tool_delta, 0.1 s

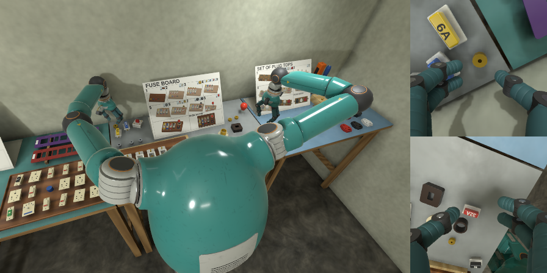R 345 684 808, 0 100 1, 68 1 -73, 47, tips 0 -33 145, 12 32 147, -12 32 147. L -450 792 857, 3 100 9, -96 0 27, 40, tips 0 29 145, 12 -28 147, -12 -28 146. Base. Camera 856, 4 72 69, 100 -6 0

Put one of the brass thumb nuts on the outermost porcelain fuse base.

R500500500500500500501t500500500i500500500m500500500 L501501506500500500501t500500500i500500500m500500500
